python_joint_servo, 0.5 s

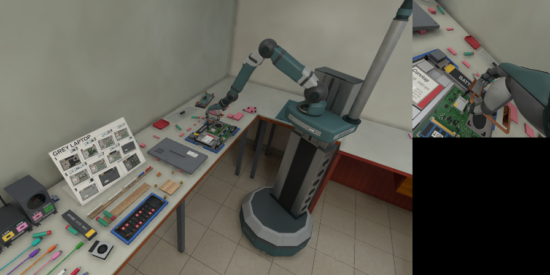R joints 60 53 105 -16 2, 360 -489 903, 2 0 -100, 47 -88 1, 57, tips 16 10 124, 24 83 125, 6 82 125. Torso joints 771. Base. Camera 1159 641 1737, -45 -68 -58, -85 52 5
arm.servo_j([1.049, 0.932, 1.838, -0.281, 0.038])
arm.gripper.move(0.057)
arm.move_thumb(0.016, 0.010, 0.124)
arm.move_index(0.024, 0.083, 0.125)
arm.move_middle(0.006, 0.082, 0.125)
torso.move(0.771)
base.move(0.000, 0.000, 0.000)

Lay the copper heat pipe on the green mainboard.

arm.servo_j([1.053, 1.030, 1.865, -0.401, 0.011])
arm.gripper.move(0.042)
arm.move_thumb(0.016, 0.033, 0.121)
arm.move_index(0.023, 0.071, 0.124)
arm.move_middle(0.006, 0.071, 0.123)
base.move(0.000, 0.000, 0.001)
